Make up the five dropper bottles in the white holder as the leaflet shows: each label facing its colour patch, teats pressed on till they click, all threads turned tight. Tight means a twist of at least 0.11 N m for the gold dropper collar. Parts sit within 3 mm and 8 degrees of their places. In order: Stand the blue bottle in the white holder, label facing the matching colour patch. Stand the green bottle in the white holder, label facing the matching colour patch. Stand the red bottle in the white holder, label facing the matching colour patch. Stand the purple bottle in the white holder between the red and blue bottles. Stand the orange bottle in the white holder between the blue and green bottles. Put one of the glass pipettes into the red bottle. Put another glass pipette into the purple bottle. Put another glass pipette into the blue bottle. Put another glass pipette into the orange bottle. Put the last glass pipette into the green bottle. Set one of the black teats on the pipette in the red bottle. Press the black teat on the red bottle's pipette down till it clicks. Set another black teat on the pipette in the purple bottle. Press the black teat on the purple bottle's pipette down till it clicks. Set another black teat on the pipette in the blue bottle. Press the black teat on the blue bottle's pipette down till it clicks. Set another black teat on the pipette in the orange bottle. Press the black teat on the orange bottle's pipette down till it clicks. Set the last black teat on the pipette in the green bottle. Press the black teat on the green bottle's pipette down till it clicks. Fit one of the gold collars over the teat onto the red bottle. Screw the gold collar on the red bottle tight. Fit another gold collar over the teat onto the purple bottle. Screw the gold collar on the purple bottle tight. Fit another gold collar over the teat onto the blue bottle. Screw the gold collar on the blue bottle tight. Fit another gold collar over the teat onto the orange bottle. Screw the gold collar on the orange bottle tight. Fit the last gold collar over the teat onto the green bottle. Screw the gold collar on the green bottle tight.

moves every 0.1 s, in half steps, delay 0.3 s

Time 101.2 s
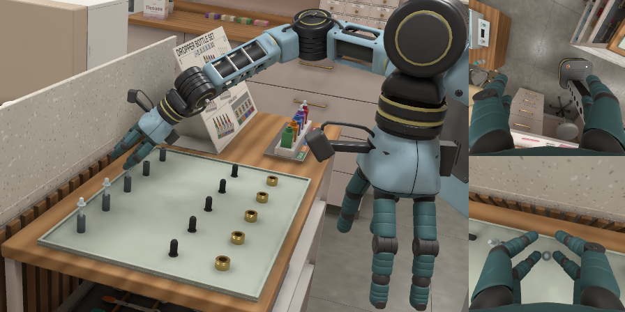C522 R454626548436577502504500600023t519480631i519520631m481516632r481484632e552556583 L546573377500600500493500600112t519566631i519434631m481434631r481566631e611552356

hold
Rm500493499r500505499
Rr500507498
Rm500493499r500509498
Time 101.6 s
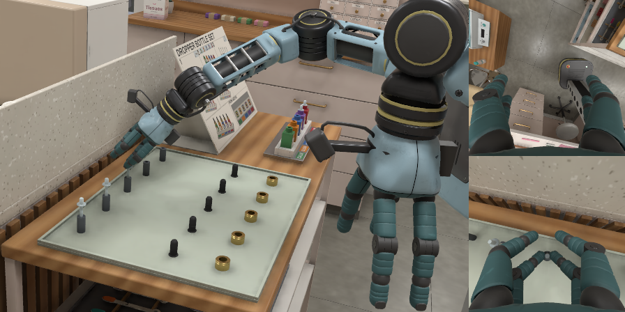C522 R454626548436577502504500600023t519480631i519520631m481511632r481490632e552556583 L546573377500600500493500600112t519566631i519434631m481434631r481566631e611552356

Rm500492497r500510496
Rm500490496
Rm500491496
R503486500
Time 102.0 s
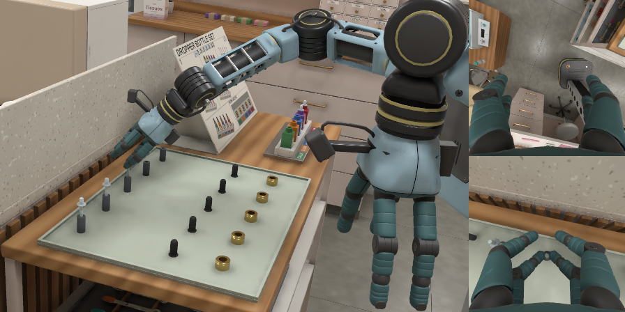C522 R454626548436577502504500600023t519480631i519520631m481510633r481490632e552556583 L546573377500600500493500600112t519566631i519434631m481434631r481566631e611552356

R504460502
R504448502
hold
R503478500
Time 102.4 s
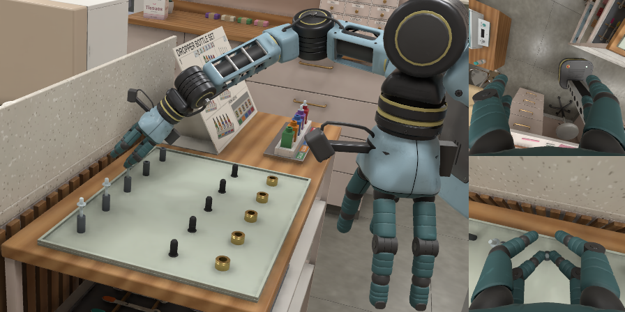C522 R454624548436577503504500600023t519480631i519520631m481510632r481491632e552556583 L546573377500600500493500600112t519566631i519434631m481434631r481566631e611552356

hold
hold
hold
R511466509
